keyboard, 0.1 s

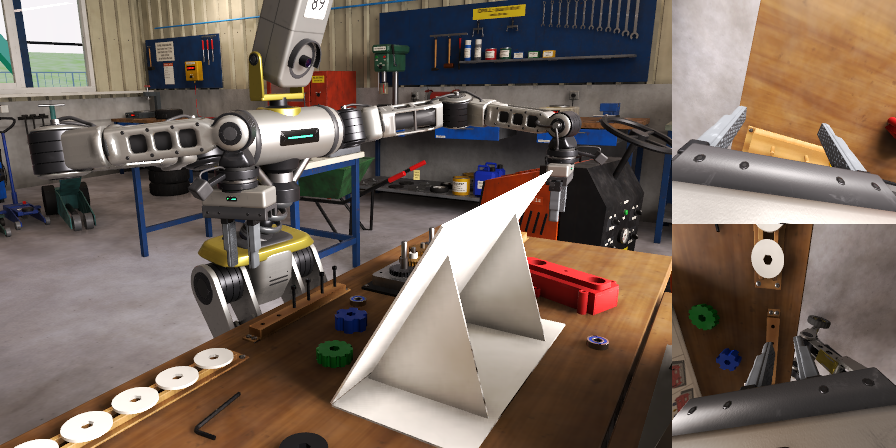R -158 281 870, 1 100 0, -95 1 30, 28. L 532 317 1314, 0 100 0, -49 0 -87, 100. Base. Camera 412, 0 25 97, 100 2 0

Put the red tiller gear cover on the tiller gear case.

R> a1 B -2 0 -3.0
